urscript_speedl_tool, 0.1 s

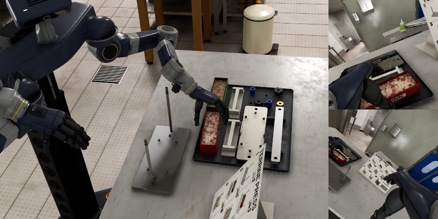R -331 760 813, 20 98 -2, 97 -20 -13, 96, tips 15 -12 123, 21 106 124, 4 106 125, -13 107 122, -28 104 102. L 71 1068 1195, 9 94 -33, -98 15 16, 90, tips 15 5 125, 21 -99 125, 4 -99 125, -12 -100 122, -28 -100 105. Base. Camera 1151, -6 64 77, 100 10 0

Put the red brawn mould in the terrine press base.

speedl(in_tool([0.000, 0.000, 0.000, 0.00, 0.00, 0.00]), a=5) # right
rq_move(0) # right
set_thumb([0.000, 0.000, 0.000]) # right
set_index([0.000, 0.000, 0.000]) # right
set_middle([0.000, 0.000, 0.000]) # right
set_ring([0.000, 0.000, 0.000]) # right
set_little([0.000, 0.000, 0.000]) # right
speedl(in_tool([0.000, 0.000, 0.000, 0.00, 0.00, 0.00]), a=5) # left
rq_move(34) # left
set_thumb([-0.002, -0.041, 0.000]) # left
set_index([0.001, 0.061, 0.000]) # left
set_middle([0.000, 0.044, 0.000]) # left
set_ring([0.001, 0.056, 0.000]) # left
set_little([0.000, 0.011, 0.010]) # left
set_base([0.000, 0.000, 0.00])
